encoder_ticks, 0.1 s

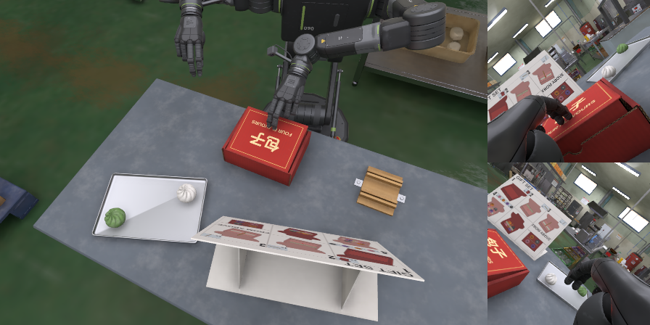R joints 102 92 -59 127 79 -62 32, 462 -352 204, 42 6 -90, 89 14 43, 66, tips 15 6 125, 24 87 125, 6 87 125, -10 40 66, -21 39 60. L joints 124 6 -109 110 39 -72 106, 526 -110 81, 44 -13 -89, -85 25 -46, 73, tips 15 -4 124, 24 -91 125, 6 -93 125, -10 -40 66, -21 -39 60. Torso joints 170. Base. Camera 1151 -68 857, -50 -13 -85, -17 98 -5
3213,3089,1375,3494,2946,1347,2417,66,15,6,125,24,87,125,6,87,125,-10,40,66,-21,39,60,3459,2121,810,3299,2493,1226,3260,73,15,-4,124,24,-91,125,6,-93,125,-10,-40,66,-21,-39,60,170,0,0,2048

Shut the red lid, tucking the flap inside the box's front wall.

3213,3089,1376,3494,2947,1347,2417,66,15,6,125,24,87,125,6,88,125,-10,40,67,-21,39,60,3451,2121,809,3298,2500,1230,3255,68,15,-5,124,23,-85,125,6,-90,126,-10,-40,66,-21,-40,59,170,0,0,2048
